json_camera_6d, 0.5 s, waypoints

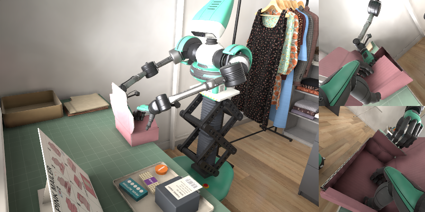R -176 125 1392, -4 92 38, 45 36 -82, 51, tips 15 13 124, 21 80 125, 4 80 125, -12 80 122, -27 82 109. L -78 86 1217, -30 82 49, 47 57 -67, 59, tips 15 -9 124, 22 -82 126, 4 -84 125, -12 -85 122, -28 -87 109. Base. Camera 1440, 3 -92 -39
{"right": {"position": [-0.176, 0.125, 1.392], "rotation": [0.894, -0.140, 0.425, 0.446, 0.359, -0.820], "gripper": 0.051, "thumb": [0.015, 0.013, 0.124], "index": [0.021, 0.080, 0.125], "middle": [0.004, 0.080, 0.125], "ring": [-0.012, 0.080, 0.122], "little": [-0.027, 0.082, 0.109]}, "left": {"position": [-0.078, 0.086, 1.217], "rotation": [0.828, -0.025, 0.560, 0.471, 0.573, -0.671], "gripper": 0.059, "thumb": [0.015, -0.009, 0.124], "index": [0.022, -0.082, 0.126], "middle": [0.004, -0.084, 0.125], "ring": [-0.012, -0.085, 0.122], "little": [-0.028, -0.087, 0.109]}, "base": [0.000, 0.000, 0.000]}

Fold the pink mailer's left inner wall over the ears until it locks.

{"right": {"position": [-0.176, 0.138, 1.401], "rotation": [0.894, -0.148, 0.423, 0.447, 0.372, -0.813], "gripper": 0.053, "thumb": [0.015, 0.014, 0.124], "index": [0.022, 0.082, 0.126], "middle": [0.004, 0.082, 0.126], "ring": [-0.012, 0.080, 0.122], "little": [-0.027, 0.082, 0.109]}, "left": {"position": [-0.098, 0.129, 1.244], "rotation": [0.761, 0.298, 0.577, 0.360, 0.546, -0.756], "gripper": 0.060, "thumb": [0.015, -0.009, 0.124], "index": [0.021, -0.085, 0.126], "middle": [0.004, -0.084, 0.125], "ring": [-0.012, -0.084, 0.122], "little": [-0.028, -0.087, 0.109]}, "base": [0.000, 0.000, 0.000]}
